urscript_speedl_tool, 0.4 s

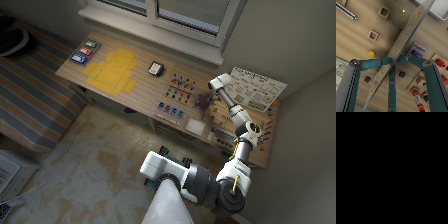R 358 1120 537, 0 100 0, -91 0 42, 6, tips 0 -5 199, 10 7 200, -10 7 200. Base. Camera 1255, 0 93 36, 100 0 0

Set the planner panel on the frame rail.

speedl(in_tool([0.009, -0.014, -0.108, 0.00, 0.00, 0.18]), a=5)
rq_move(248)
set_thumb([0.000, 0.000, 0.000])
set_index([0.000, 0.000, 0.000])
set_middle([0.000, 0.000, 0.000])
set_base([0.000, 0.000, 0.000])
